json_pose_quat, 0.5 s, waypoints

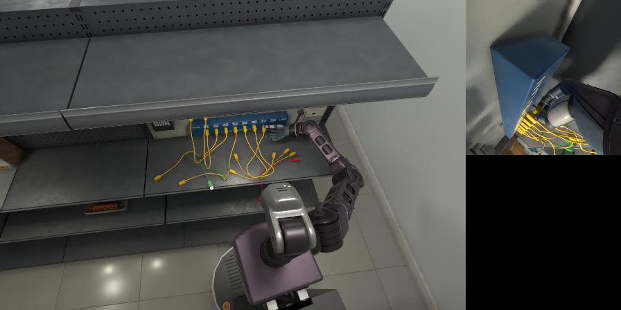R 578 -217 1137, 43 89 16, 19 9 -98, 8, tips 12 31 104, 16 52 106, 2 51 106, -10 45 102, -23 46 92. Base. Camera 2 109 2001, 48 -14 -87, -29 -96 -1
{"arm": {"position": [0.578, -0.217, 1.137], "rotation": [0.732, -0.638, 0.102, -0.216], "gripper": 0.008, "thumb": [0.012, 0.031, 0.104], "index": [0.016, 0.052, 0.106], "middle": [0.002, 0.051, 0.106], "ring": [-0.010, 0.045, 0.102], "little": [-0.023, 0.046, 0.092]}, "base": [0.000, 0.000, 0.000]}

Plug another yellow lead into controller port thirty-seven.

{"arm": {"position": [0.580, -0.218, 1.139], "rotation": [0.732, -0.636, 0.104, -0.221], "gripper": 0.000, "thumb": [0.018, 0.066, 0.084], "index": [0.017, 0.029, 0.096], "middle": [0.004, 0.039, 0.100], "ring": [-0.010, 0.043, 0.100]}}
